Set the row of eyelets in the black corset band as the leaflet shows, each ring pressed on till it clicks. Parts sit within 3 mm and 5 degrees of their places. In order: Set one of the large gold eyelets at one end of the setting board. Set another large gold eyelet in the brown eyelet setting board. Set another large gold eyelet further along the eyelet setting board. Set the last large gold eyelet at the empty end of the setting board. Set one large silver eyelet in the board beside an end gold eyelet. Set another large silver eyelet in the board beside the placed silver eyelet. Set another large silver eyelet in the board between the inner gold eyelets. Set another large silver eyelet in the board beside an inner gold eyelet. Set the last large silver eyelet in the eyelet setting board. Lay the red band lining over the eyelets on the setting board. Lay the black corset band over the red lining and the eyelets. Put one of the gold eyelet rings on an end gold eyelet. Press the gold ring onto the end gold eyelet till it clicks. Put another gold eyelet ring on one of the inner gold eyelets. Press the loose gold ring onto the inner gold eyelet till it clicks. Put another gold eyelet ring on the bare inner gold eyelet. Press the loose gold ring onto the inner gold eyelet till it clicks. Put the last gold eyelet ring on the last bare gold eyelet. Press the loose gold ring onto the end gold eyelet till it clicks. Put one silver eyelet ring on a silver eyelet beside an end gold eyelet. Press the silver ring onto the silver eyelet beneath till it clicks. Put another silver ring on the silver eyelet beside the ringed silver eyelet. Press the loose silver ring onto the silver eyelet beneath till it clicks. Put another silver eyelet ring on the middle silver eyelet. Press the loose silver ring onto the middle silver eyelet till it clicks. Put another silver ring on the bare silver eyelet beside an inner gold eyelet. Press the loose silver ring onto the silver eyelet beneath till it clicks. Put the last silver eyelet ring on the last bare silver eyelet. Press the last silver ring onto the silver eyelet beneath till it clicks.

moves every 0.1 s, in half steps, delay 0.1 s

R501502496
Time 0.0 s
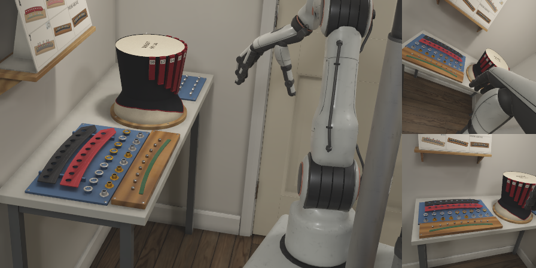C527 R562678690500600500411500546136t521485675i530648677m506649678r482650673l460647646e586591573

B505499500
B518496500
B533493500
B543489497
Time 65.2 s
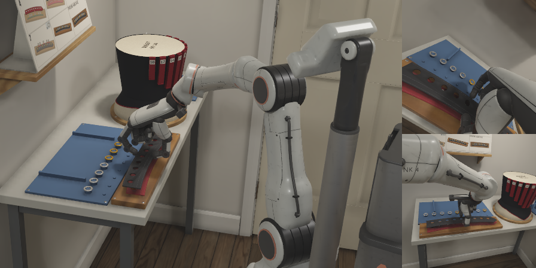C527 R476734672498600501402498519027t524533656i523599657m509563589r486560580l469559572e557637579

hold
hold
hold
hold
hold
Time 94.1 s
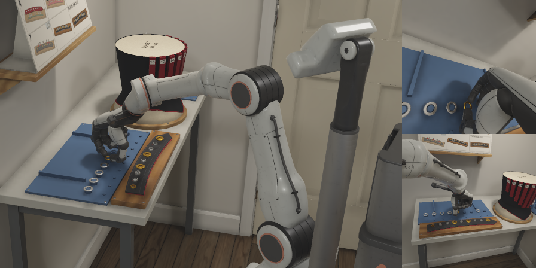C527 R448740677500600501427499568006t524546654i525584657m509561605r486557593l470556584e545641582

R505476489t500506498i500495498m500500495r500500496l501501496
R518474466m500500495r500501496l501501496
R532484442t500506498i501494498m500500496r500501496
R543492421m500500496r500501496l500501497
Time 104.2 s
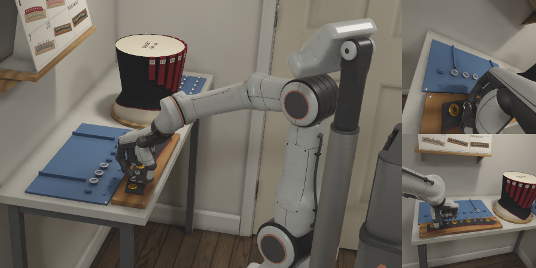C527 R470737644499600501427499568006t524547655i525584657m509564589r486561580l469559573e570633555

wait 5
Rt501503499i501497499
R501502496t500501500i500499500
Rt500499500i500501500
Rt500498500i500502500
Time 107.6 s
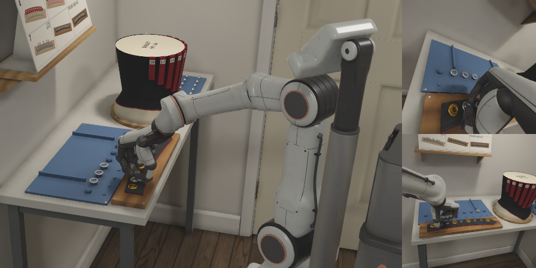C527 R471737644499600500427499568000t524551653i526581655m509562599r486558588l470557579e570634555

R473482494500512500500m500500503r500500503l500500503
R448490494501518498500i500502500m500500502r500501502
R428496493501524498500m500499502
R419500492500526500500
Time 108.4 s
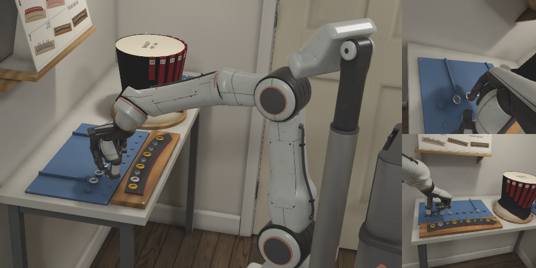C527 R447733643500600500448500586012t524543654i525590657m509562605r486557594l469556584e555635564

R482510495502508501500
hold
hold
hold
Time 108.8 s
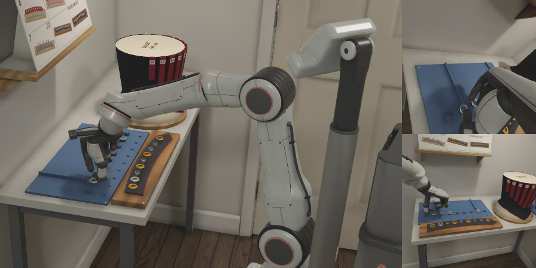C527 R442735643500600500455500589012t524543654i525590657m509562605r486557594l469556584e550636566

R502512494
R502524494
R502524494
R501516496t500503500i500497500
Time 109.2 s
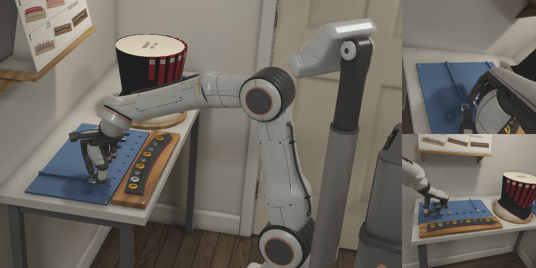C527 R442737643500600500455500589012t524543654i525590657m509562605r486557594l469556584e549636566

R502510497t500505500i500495500
R502508497t500505500i500495500
Ri500495500
Rt500498500i500499499
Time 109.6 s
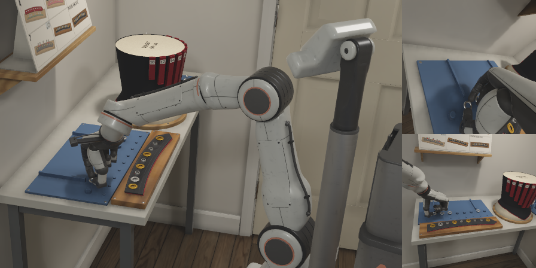C527 R442740643500600500455500589006t524547654i525587657m509562605r486557594l469556584e549636567

Rt501501499i501497498m500500498r500500498l501500499
Ri501497498m500500496r500500496l501501496
R501500496t501503499i501496499m500500495r500500496
R502488497m500500495r500500496l500500496
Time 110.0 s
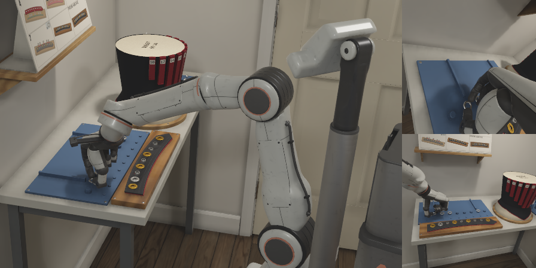C527 R442740643500600500455500589006t524546654i526585656m509562603r486557591l470556583e549636567

R507478500500498500500t500504499m500500496r500501496l500501497
R529476507500496500500t500505499i500497499m500500496r500501496l500501497
R552484516500494500500t500506498i500496498m500500496r499501496l500501497
R573492524499492502500t501506498i501495498m500500496r499501496l500501497
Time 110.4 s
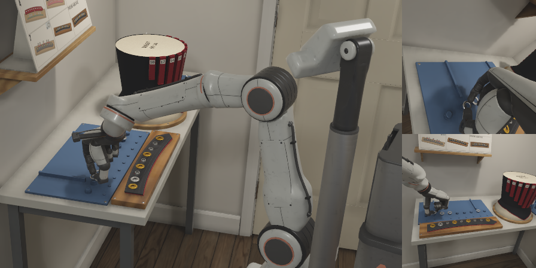C527 R444736643500600500453500588005t524547654i526584656m509562597r486558586l470557578e552636566

R583498527500490500500i501494498m500501496l500501497
R587502529500490500500m500501497r500501497l500501497
R582502526500492500500t501506497m500501497r500502497
R565502522500494500500
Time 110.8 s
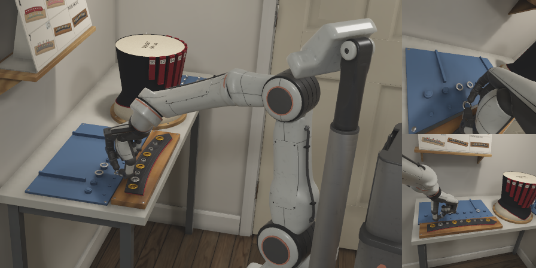C527 R461735649499600500447499585005t525547655i525584657m509563592r486559582l469559574e563634561

R543500512501494498500
R521500504
hold
hold
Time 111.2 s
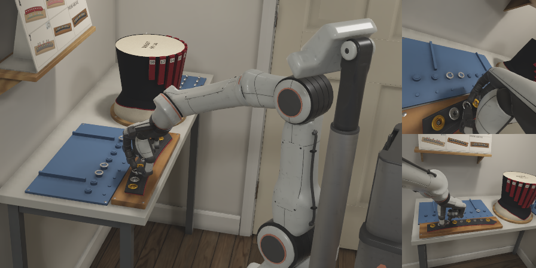C527 R472735653499600500444499583005t525547654i525584657m509563590r486560580l469559573e567633558

hold
R502506497
R503512499
R501512498
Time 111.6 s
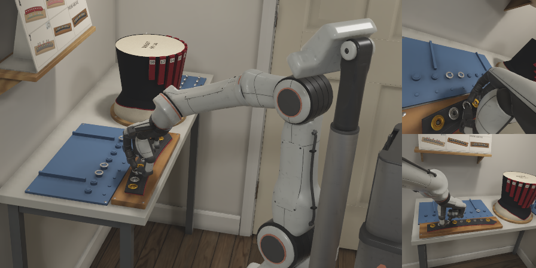C527 R472735653499600500444499583005t525547654i525584657m509563590r486560580l469559573e567633558

R501508496
R501504496
hold
hold
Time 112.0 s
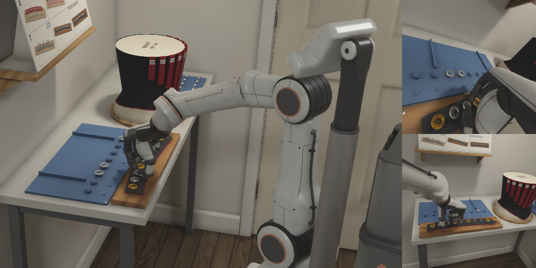C527 R472737653499600500444499583006t525547654i525584657m509563590r486560580l469559573e567633559

Rt500503499i500497499
R501502496t500501500i500500501
Rt500499500i500501500
Rt500498500i500502500
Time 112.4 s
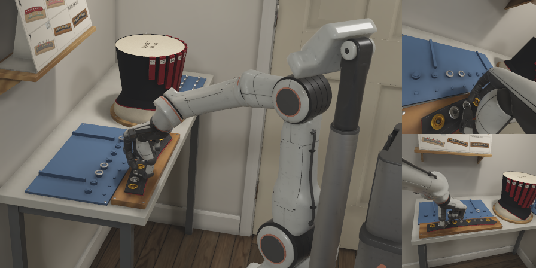C527 R472737653499600500444499583006t525546655i525584657m509563590r486560580l469559573e567633559

Rt500497500i500503500
hold
Rt501500500
Rt500501500i499502500
R499496497
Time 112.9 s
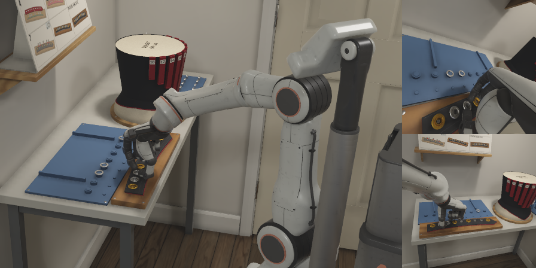C527 R472737653499600500444500583009t525544655i525586657m509563590r486560580l469559573e567633559

R499490497
R501488496t500506500i501495500m499499516r500497514l501496512
R502492494
Rl501498509
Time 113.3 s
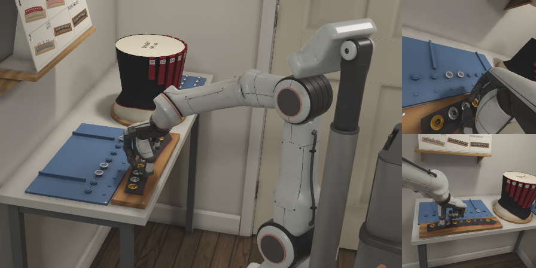C527 R472735653499600500444499583002t525549655i526584657m509562603r486557591l469555583e567633558

R501502496t500500499i500499499m500500502r500500502l501500502
R501504496t500500499i500498499m500500497r500500497l501501497
R501506496t500498500i499500500m500500501r500499500l500501500
R499514497t500501500i500498500m500500499r500500499l500500499
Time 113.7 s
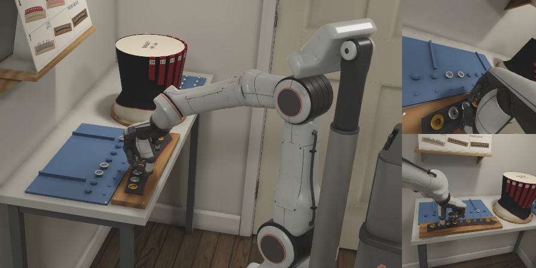C527 R472735653499600500444500583001t525550654i526582656m509562604r486557592l470556583e567633558

R499524497t500501501i500500501m500500502r500500502l500500502
R501530496t500502500i500499500m500501500r500501500l501500500
R503540492m500500497r500501497l501500498
R504544493m500500495r500500496l501500496
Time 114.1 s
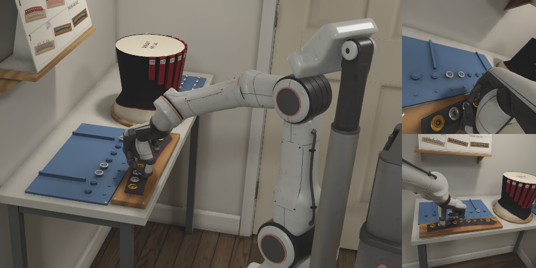C527 R471737654498600501444498583000t524551652i526580654m509562604r486557593l470556584e566633559

Rm500500495r500500496
Rm500500496r500501497l500501497
hold
hold
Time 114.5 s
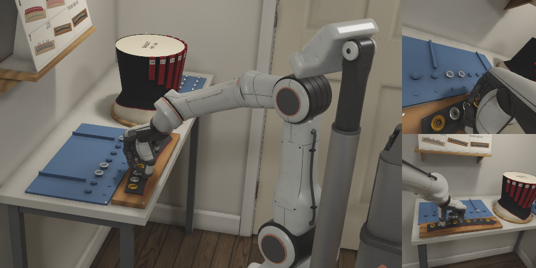C527 R471737654498600501444498583000t524550651i526580653m509562598r486558588l470556579e566633559

R504514493t501500503i499502503
R504492493t501497504i499506504m500500503r500499502l500499502
R502482494t500493503i498509503m500500507r500498504l501498504
R494476494500498500500t500492501i499509502m500500507r500499506
